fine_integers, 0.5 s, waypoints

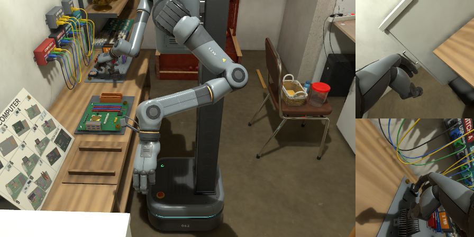R 461 -293 68, 10 -32 -94, 98 -13 15, 15, tips 17 24 107, 26 68 109, 6 44 75, -13 40 66. L 146 619 156, -1 0 -100, -8 -100 0, 40, tips 16 -18 124, 26 -75 124, 6 -75 124, -13 -40 67. Base. Camera 34 1249 872, 1 -80 -60, -100 0 0
46061,-29303,6758,21385,18309,-1916,1499,1745,2442,10745,2587,6788,10907,560,4394,7534,-1309,4005,6634,14611,61859,15583,-31386,1278,93,3973,1647,-1844,12366,2607,-7465,12428,560,-7469,12410,-1310,-4016,6676,0,0,0

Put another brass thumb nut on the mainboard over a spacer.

52238,-41609,6668,26915,11890,-3027,1510,1745,2433,10746,2598,6802,10914,560,4396,7546,-1332,4029,6603,14601,61843,15589,-31386,1277,95,3984,1646,-1854,12368,2560,-7464,12429,560,-7475,12406,-1319,-4015,6625,0,-1,-4
